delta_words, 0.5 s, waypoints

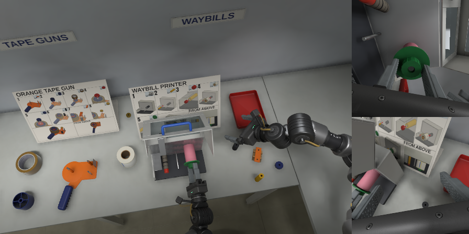R 232 1035 441, -53 71 47, 65 -1 76, 110. L 52 1179 310, -15 0 99, 37 -93 6, 45. Camera 1293, -2 90 43, 100 2 0

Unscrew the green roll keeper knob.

R right 0 L right 0 tipnear 5 tipleft 34 close 40
